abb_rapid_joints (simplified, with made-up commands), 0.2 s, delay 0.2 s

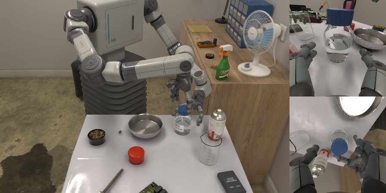R joints 69 24 -58 72 -119 101 60, 603 -106 165, 2 1 -100, -94 35 -2, 96, tips 0 -58 146, 12 55 147, -12 55 147. L joints 32 20 -42 83 99 -45 19, 598 -46 54, 22 -94 -25, -97 -23 0, 113, tips 0 66 145, 12 -63 147, -12 -64 147. Torso joints 311. Camera 1171 -931 817, -59 61 -53, 72 70 0
T_ROB_R: MoveAbsJ [69.3,23.6,-58.3,72.1,-119.0,100.6,59.7], v10, fine, tool0;
T_ROB_R: g_MoveTo 95.5;
T_ROB_R: Set_thumb [0.0,-57.7,145.8];
T_ROB_R: Set_index [11.5,54.9,147.2];
T_ROB_R: Set_middle [-11.5,55.1,147.1];
T_ROB_L: MoveAbsJ [32.2,19.9,-41.5,82.6,98.6,-44.7,19.5], v10, fine, tool0;
T_ROB_L: g_MoveTo 112.7;
T_ROB_L: Set_thumb [0.0,66.2,145.4];
T_ROB_L: Set_index [11.5,-63.4,146.8];
T_ROB_L: Set_middle [-11.5,-63.7,146.8];
Set_torso [311.2];

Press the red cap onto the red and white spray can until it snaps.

T_ROB_R: MoveAbsJ [61.7,38.4,-51.3,84.9,-118.3,95.5,69.1], v300, fine, tool0;
T_ROB_R: g_MoveTo 96.1;
T_ROB_R: Set_thumb [0.0,-56.7,145.8];
T_ROB_R: Set_index [11.5,56.2,147.0];
T_ROB_R: Set_middle [-11.5,56.5,147.0];
T_ROB_L: MoveAbsJ [25.4,30.8,-39.0,95.8,101.4,-44.1,21.7], v300, fine, tool0;
T_ROB_L: g_MoveTo 112.4;
T_ROB_L: Set_thumb [0.0,65.7,145.4];
T_ROB_L: Set_index [11.5,-64.0,146.7];
T_ROB_L: Set_middle [-11.5,-64.3,146.6];
